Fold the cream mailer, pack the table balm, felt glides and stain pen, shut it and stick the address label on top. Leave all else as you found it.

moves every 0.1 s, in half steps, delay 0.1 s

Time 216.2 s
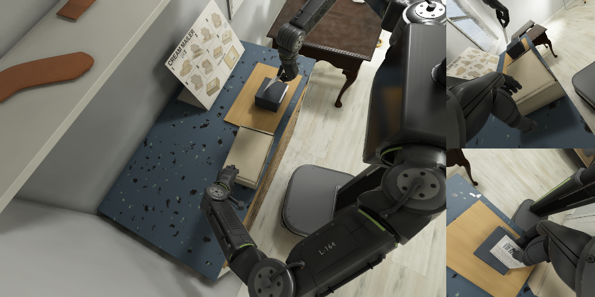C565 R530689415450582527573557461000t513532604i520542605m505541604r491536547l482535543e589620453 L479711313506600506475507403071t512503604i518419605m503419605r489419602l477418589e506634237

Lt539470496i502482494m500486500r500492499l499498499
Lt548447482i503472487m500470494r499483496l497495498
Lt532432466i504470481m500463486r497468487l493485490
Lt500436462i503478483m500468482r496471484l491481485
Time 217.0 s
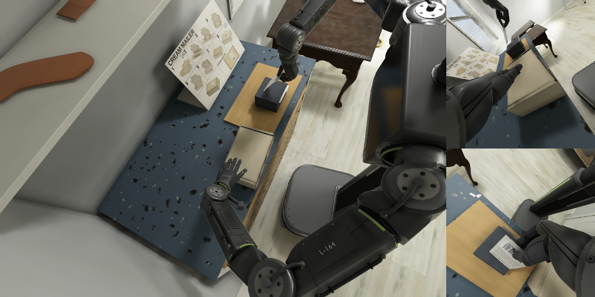C565 R530689415450582527573557461000t513532604i520542605m505541604r491536547l482535543e589620453 L479711313506600506475507403026t549414564i522380582m503373587r485379583l467398573e506634237

R491492478e470490494 Li500498498l500500499
R479486452501498503500e441474487 Lt499499499m500500499
R463484421e401460475 Lt501500499i500499498m500499498
R451488395501496503500e371446456 Li500499498m501500499l500501500
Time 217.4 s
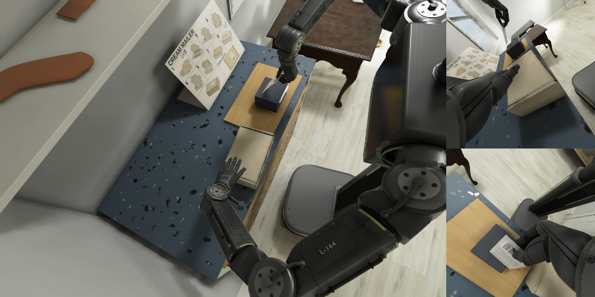C565 R527688409449582527572558462000t513532604i520542605m505541604r491536547l482535543e582617452 L479711313506600506475507403025t547413562i522379581m503371586r485379582l467399575e506634237

R443496380501496503500e353448436 Lt499500500l499498497
R442504373501496503500 Lt499500500i500499499
R441508368501496503500t499509497i499497499m500494497 Li500498498m500500501
R442510366501496504500 Li500499498
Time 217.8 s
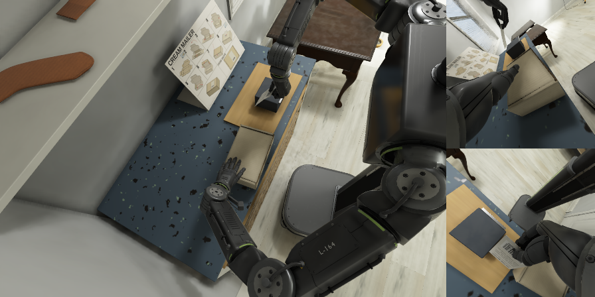C565 R519688393448581527572559464000t513532604i520542605m505541604r491536547l482535543e565612445 L478711313506600506475507403025t546413562i522380583m504371585r485379582l467399575e506634237

R440512366501494504500 Li500498498
R440512366 Lm500501500
R440512366499494504500 Li500499498l500498497
R440512366499494504500 Li501499498
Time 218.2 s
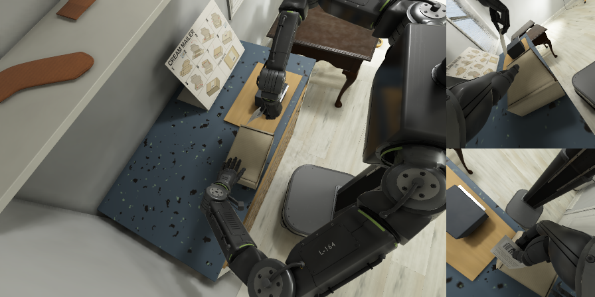C565 R508690370446580527573560467000t513532604i520542605m506540604r491536547l482535543e543615426 L478711313506600506475507403025t546413562i522379582m504372586r485379582l467399574e506633237

R442516371
R449522382499496504500 Li500499499
R463538414 Li500498498
R481556446 Li500499498
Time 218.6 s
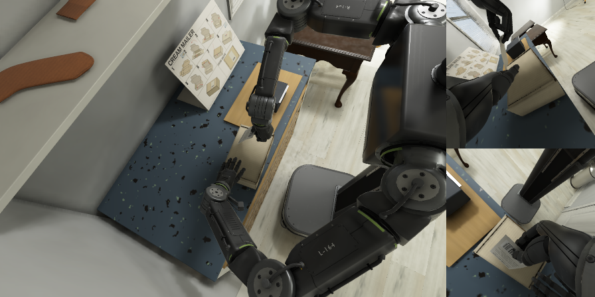C565 R499693352445579526573561468000t513532604i520542605m506540604r491536547l482535543e533619409 L478711313506600506475507403025t546413562i522380582m504372585r485379582l467399574e507633237

R498566476 Li500498498
R510568489499498502500 Li500499499
R520562492 Li500501500
R524558492t501512496i498495498m499497499 Li500501501
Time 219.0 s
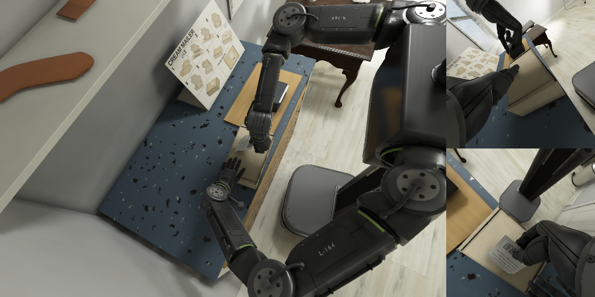C565 R499704348444579525572561468000t513532604i520542605m506540604r491536547l482535543e532626405 L478711313506600506475507403025t546413562i522379581m504371585r485379582l467399574e506633237

R527554490
R526554492t501511496m499496498
R524546494
R518536496e501518492
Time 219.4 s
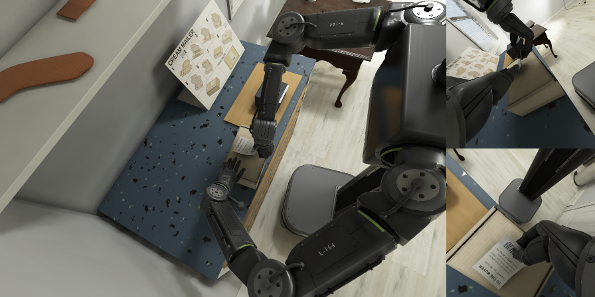C565 R503712347444579525572562469000t513533604i519543605m505541604r491536547l482535543e532632403 L478711313506600506475507403025t546413562i522379581m504371585r485379582l467398574e506633237

hold
R507510498
Ll500501500
hold
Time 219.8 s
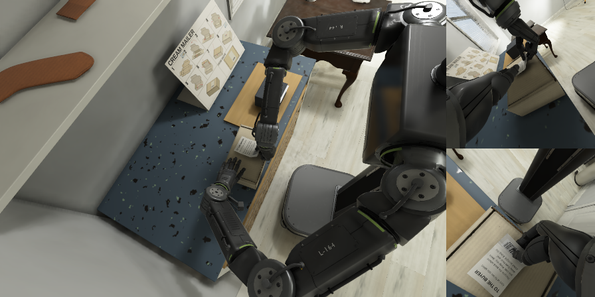C565 R504715346444579525572562469000t513533604i519543605m505541604r491536547l482535543e532633402 L478711313506600506475507403025t546413562i522379581m504371585r485379582l467399574e506634237

hold
Ll499497496
hold
hold
R503498503
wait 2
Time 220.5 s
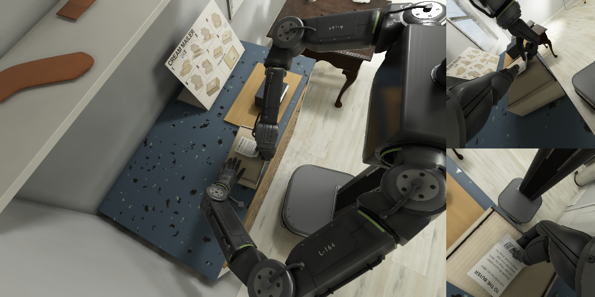C565 R504715346444579525572561469000t513533604i519543605m505541604r491536547l482535543e532633402 L478711313506600506475507403025t546413562i522379581m504371585r485379582l467399574e506634237

Rt500510497m499495497
hold
hold
Rt501518493i499492497m499491495r500500501 L508506518
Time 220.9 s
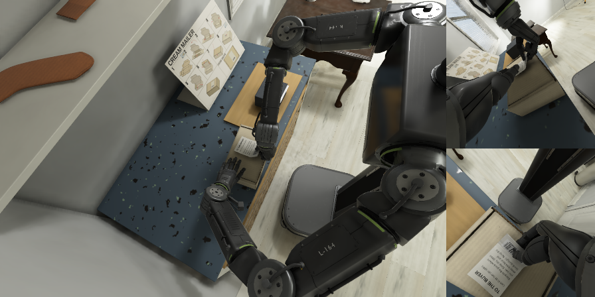C565 R504715347444579525572561469000t512533604i519543605m505541604r491536547l482535543e532633402 L478711313506600506475507403025t546413562i522379581m504371585r485379582l467399574e506634237

Rt503526487i497488494m499487492 L516514540
Rt503526486 L528526570498502499500
Rt503527486i496487494m498486491r500500499 L535536591
L535544591
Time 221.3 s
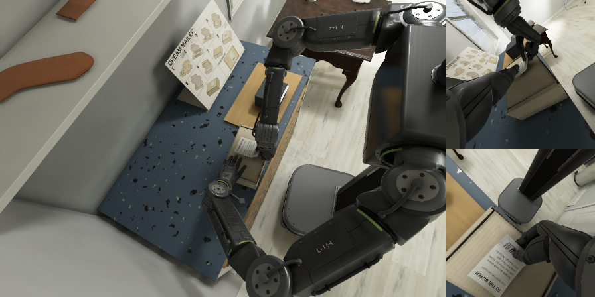C565 R504715347444579525572562469000t513534604i520542605m505541604r491536548l482535543e532633402 L481714319507600506475507403025t546413562i522379581m504371585r485379582l467398574e504636243

L530548577e481532565
L522552552e490532552
L514552531l500501500e497532539
L509546516
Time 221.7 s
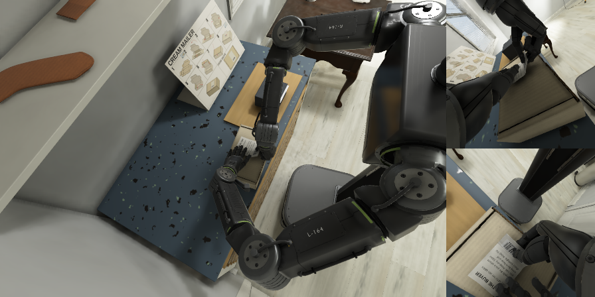C565 R504715347444579525572561469000t513534604i519542605m505540604r491536547l482535543e532633402 L485722331507600505474507404025t546413562i522379581m504371585r485379582l467398574e502641251

L506538506
Ll500497496
Rt502520491i498491496m498488493 Lm499501502
Rt500507498i499497499m499496498 L503512503l499496495
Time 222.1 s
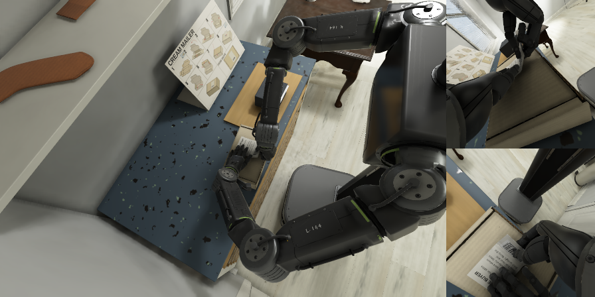C565 R504715346444579525572562469000t512534604i519541605m506541605r491536547l482535543e532633402 L485726332507599508475509404027t546413562i522378580m504368581r486376579l467400575e503644252

Rt500499500i500501500m500501500
Rt500499500i500501500m500501500 Li500502502m499503505r499503504
Rt500499500i500502500m500502500 Lm498505506l500501500
Rt500498500i500502500m500503500 Li500503503m498505507r499504505
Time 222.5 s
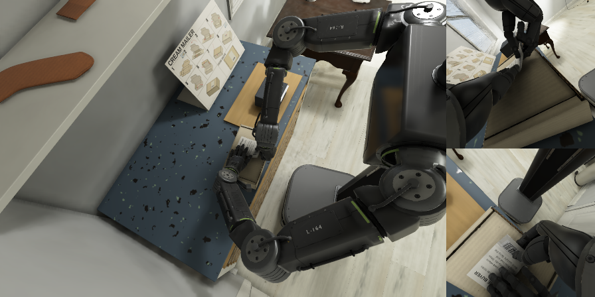C565 R504715346444579525572562469000t512532604i519543605m505542605r491536547l482535543e532633402 L485727332507599509475510404028t546413562i523378579m504367580r486376578l467398573e503645252

Rt500494500i500508500m500508500r500499501l500500501 Lm498506508r499505506
Rt500492500i500509500m500513500r500498503 Lm498507508l500497496
Rt500495500m500513499r500499505l501498504 Li500503503m498507508r499505506
Ri501504500m500510499l501497504 Li500503504r499506506l500496495
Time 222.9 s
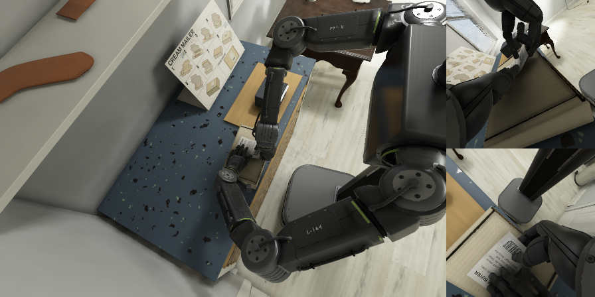C565 R504715347444579525572562469013t512526604i519551605m505551605r491534549l481535544e532633402 L485726332507599509474511404027t546413562i522379580m504368582r485376580l467399575e503645252

Ri501502500m500505500r500500502l501499504 Lm498508509l499498497
Rm500498501r500500502l500500503 Li500503504m498509510r499506507
Ri501503500m500496501
Ri500501500r500500502 Lm498510510r499506507
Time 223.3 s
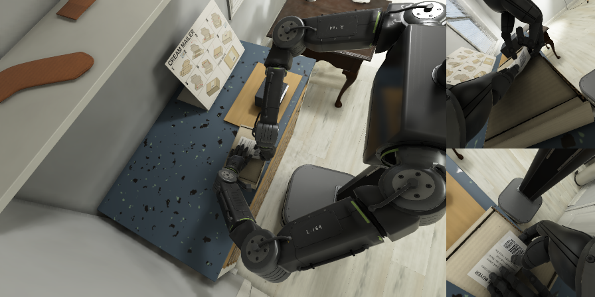C565 R504715347444579525572562469018t512525604i520554605m505557605r491534553l482533548e532633402 L485726332507599509474511404026t546413562i522380582m504369583r485377580l467398574e503645252

R501500503r500500502l500500501 Lm498510511r499506506
Ri500499500m500499500 Lm499511511
Rt500499500i500501500m500501500 Lr499506506
R506494500i500501500r500500501 Lm499511511
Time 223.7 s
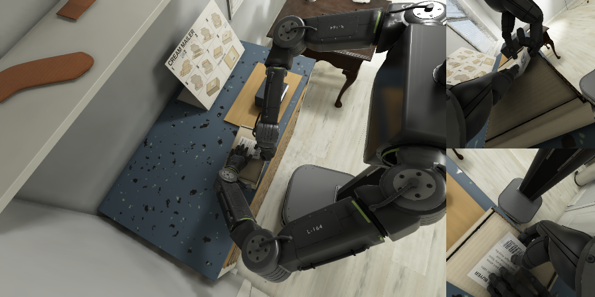C565 R504715347444579525572562469017t512525604i520554605m505554605r491534555l482533549e532633402 L485726332507599510474511404025t546413562i522380582m504369584r485378581l467399574e503645252

R514488497t500497500i500503500m500503500 Lm499511512
R528476493t500496500i500504500m500504500 Li500501501m499512512r500506507
R542466496t500498500i500502500m500502500
R561452509t500494500i500506500m500506500
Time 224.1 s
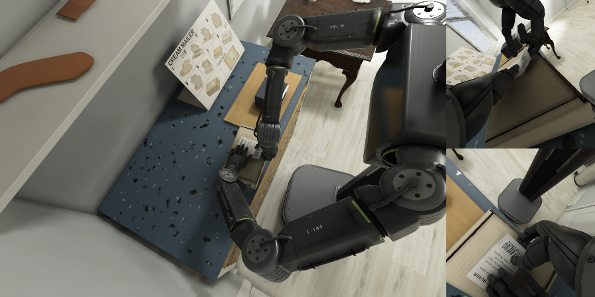C565 R506713346444579525572562469023t512521604i520558605m505557605r491534555l482533550e532631403 L485726332507599510474511404025t546413562i522380582m504370584r485378581l467398574e503645252

R573442528t500498500i500502500m500502500
R567444562t500493500i500507500m500507500 Lm499513512r500507507
R554450594t501498500i500501500m500501500 Li501500500
R538460620t501493500i500506500m500506500 Lm499513513r500507506
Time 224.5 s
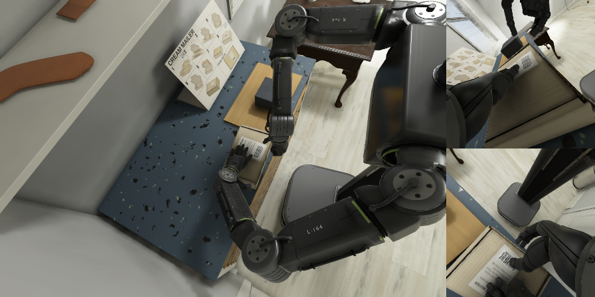C565 R516705350443579525572562469033t512517604i520563605m505563605r491534555l482533550e535626413 L485726332507599510474511404025t546413562i522380582m504370584r485378582l467398573e503645252

R527466633t500498500i500501500m500501500e570454612 Lm499513513r500506505l501500500
R523468638t500494500i500506500m500506500e583454613
R521470637t500498500i500501500m500502500e590454605 Lm498514513
R517474619t500495500i500505500m500505500
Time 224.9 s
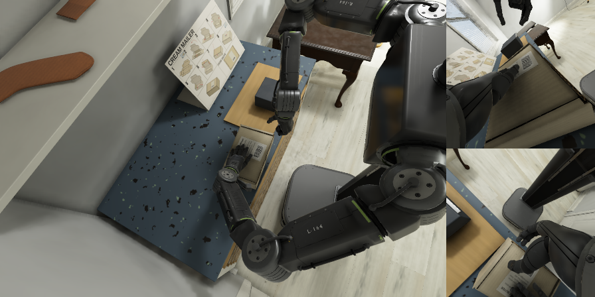C565 R520700368443579524572562469040t513513605i520566605m505566605r491534555l482533550e543620426 L485726333507599510474511404025t546413562i523380582m504370584r485379582l467399574e503645252

R513480594 Li500499499r499505505l499500500
R509488558 Lm499515514
hold
hold
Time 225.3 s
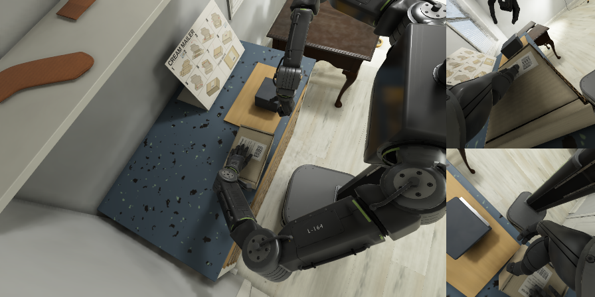C565 R523696384443579524572562468049t512509605i520570605m505570605r491534555l482533550e555615438 L485726333507599510474511404025t546413562i523379581m503370585r485379582l467399575e503645252

R501498504 Lr500504505
hold
Lm499516514r500505506
Lr500506507
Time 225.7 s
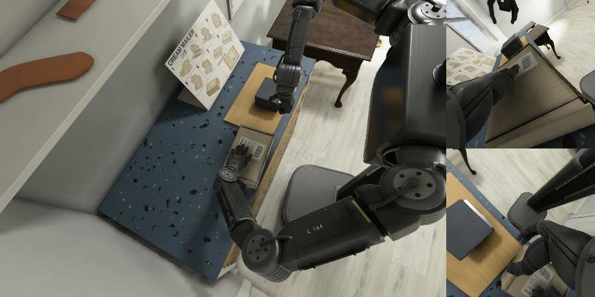C565 R523696385444579525572562469049t512508605i520571605m505570605r491534555l482533550e556615439 L485726333507599510474511404026t546413562i523379581m504370584r485378582l467399575e503645252

hold
R498502499 Lm499516514
L501514496m499516514
hold
